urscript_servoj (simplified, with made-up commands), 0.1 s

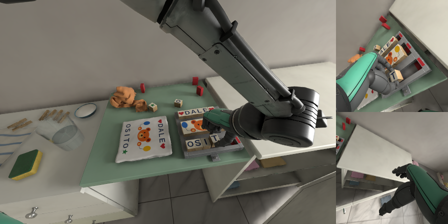R joints 75 128 -22 119 124 -78 10, 354 -408 312, 0 0 -100, 100 0 0, 96, tips 15 -12 123, 21 106 124, 4 106 125, -13 107 122, -28 104 102. L joints 153 -7 -124 107 101 -73 117, 450 -41 48, -7 17 -98, -93 -37 1, 14, tips 15 -26 124, 15 -65 125, 6 -44 63, -10 -42 56, -22 -42 51. Torso joints 129. Base. Head 15 28. Camera 213 23 376, 68 22 -70, 24 -97 -7
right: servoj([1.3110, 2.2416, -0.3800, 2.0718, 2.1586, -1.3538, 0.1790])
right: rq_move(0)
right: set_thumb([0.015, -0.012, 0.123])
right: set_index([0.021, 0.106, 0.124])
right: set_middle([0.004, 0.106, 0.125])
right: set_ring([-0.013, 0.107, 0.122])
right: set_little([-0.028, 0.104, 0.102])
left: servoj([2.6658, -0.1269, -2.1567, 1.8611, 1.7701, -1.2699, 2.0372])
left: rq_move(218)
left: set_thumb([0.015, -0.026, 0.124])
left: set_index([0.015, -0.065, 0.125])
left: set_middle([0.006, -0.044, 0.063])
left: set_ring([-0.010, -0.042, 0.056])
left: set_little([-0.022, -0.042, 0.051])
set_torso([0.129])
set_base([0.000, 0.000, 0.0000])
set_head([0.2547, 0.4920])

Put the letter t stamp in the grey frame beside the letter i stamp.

right: servoj([1.3089, 2.2406, -0.3818, 2.0730, 2.1567, -1.3517, 0.1798])
left: servoj([2.6238, -0.1172, -2.1502, 1.8641, 1.7288, -1.2877, 2.0598])
left: rq_move(255)
left: set_thumb([0.017, -0.041, 0.120])
left: set_index([0.017, -0.051, 0.121])
left: set_ring([-0.011, -0.042, 0.056])
left: set_little([-0.021, -0.042, 0.051])
set_base([0.000, 0.000, -0.0003])
